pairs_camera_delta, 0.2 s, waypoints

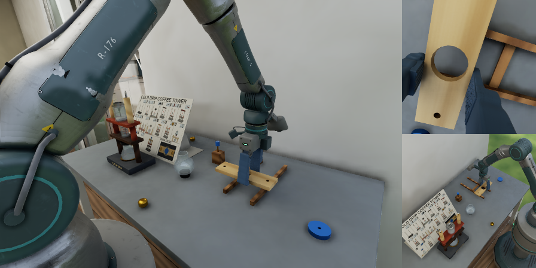R 173 128 667, 5 93 35, 67 -29 69, 57. Base. Camera 423, -7 -94 -34

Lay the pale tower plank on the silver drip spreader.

position x=-11 y=-11 z=+5 rotation rx=-0.3 ry=+0.1 rz=-0.2 grip=-8 | base forward=+0 left=+1 turn_left=+0.0
